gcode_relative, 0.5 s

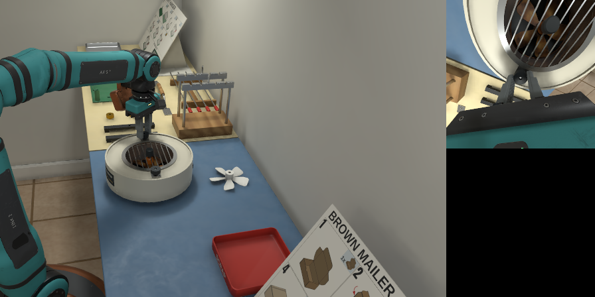R 286 417 110, 0 0 -100, -52 -86 0, 27. Camera 504 -803 837, 2 85 -53, 100 2 8

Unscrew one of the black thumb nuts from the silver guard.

G91 G1 X-0.1 Y0.0 Z0.0 A-0.2 B-0.4 C57.3 S17.0
